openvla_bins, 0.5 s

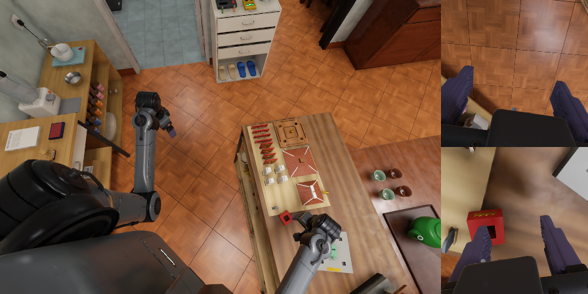R 371 354 806, 1 36 93, 62 73 -29, 60. L -258 -87 822, 0 36 93, 76 61 -24, 94. Base. Head 41 69. Camera 1762, 0 -36 -93

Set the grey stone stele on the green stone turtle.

77 89 137 128 154 197 163 128 128 128 128 128 128 255 128 128 128 128 128
